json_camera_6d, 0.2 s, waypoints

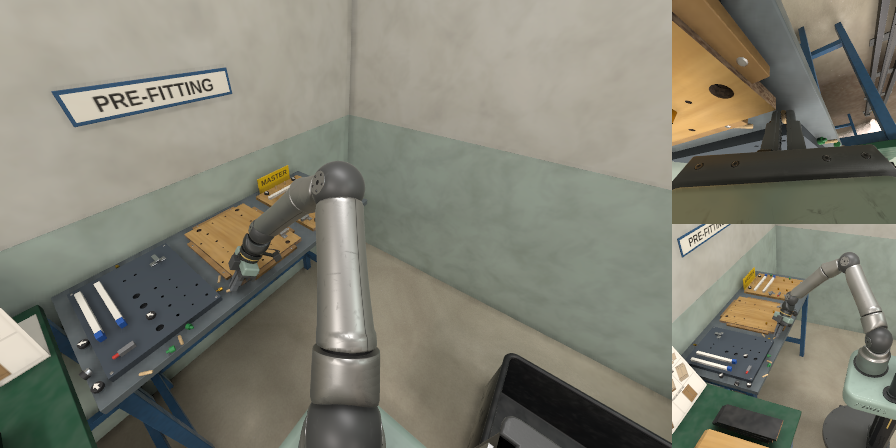R -329 199 818, -50 81 31, 47 56 -68, 6. Base. Camera 673, 0 -77 -63
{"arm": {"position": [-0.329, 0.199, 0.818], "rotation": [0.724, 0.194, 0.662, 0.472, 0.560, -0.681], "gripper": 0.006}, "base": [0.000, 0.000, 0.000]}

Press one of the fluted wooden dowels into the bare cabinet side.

{"arm": {"position": [-0.321, 0.176, 0.816], "rotation": [0.787, 0.078, 0.613, 0.473, 0.563, -0.678], "gripper": 0.000}, "base": [0.000, 0.000, 0.000]}
